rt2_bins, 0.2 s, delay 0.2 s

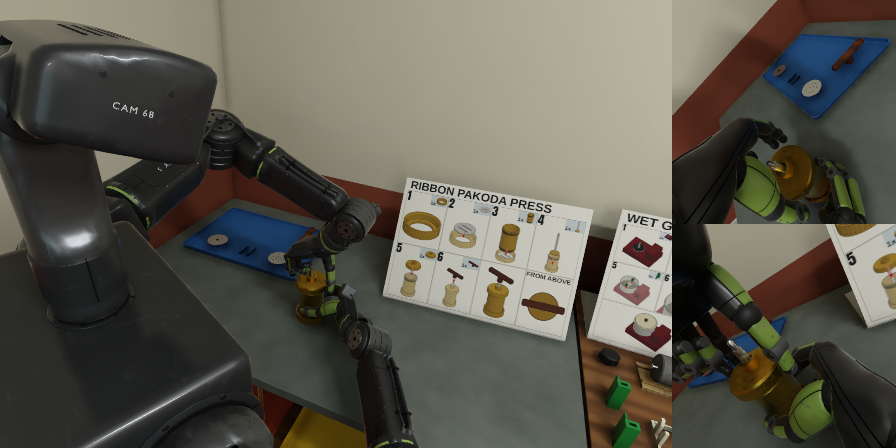R 456 205 44, -30 88 -37, 95 32 0, 51, tips 15 14 124, 24 80 125, 6 80 125, -10 43 56, -22 42 51. L 456 208 106, 0 0 -100, 20 -98 0, 83, tips 15 2 124, 24 -96 125, 6 -96 125, -10 -40 66, -21 -39 59. Base. Camera -16 -346 669, 60 62 -50, 74 -67 5

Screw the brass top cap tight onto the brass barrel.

0 128 128 128 128 128 128 159 128 128 128 128 128 128 128 128 128 128 128 128 128 128 128 128 128 128 128 128 128 51 128 123 128 128 132 128 128 132 128 128 128 128 128 128 128 128 128 128
